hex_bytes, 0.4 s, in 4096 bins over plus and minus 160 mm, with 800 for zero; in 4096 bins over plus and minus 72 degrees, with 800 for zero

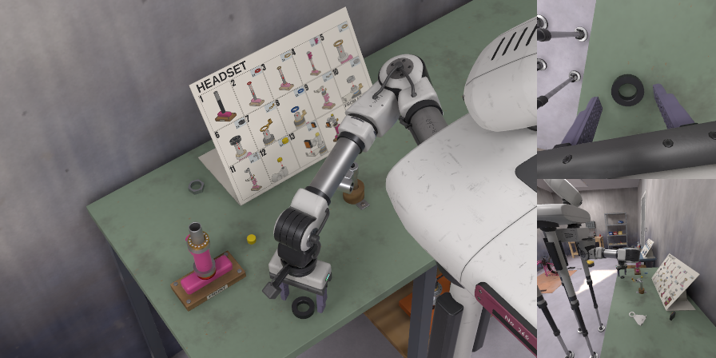R -51 1360 882, 0 100 -1, -90 0 43, 68. Base. Camera 1398, -7 75 66, 100 9 0

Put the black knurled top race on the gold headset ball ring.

7F381C8A37F77EE80B60A800800800
